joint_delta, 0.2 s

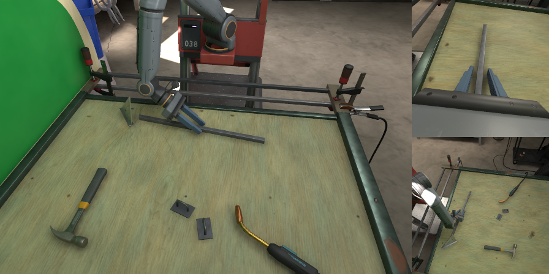R joints 34 41 126 56 58 14, 558 -32 19, 11 78 -62, 99 -14 0, 42. Torso joints 217. Camera 1440 112 793, -73 -10 -68, -14 99 0

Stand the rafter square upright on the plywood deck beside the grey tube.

R500495501498502504500
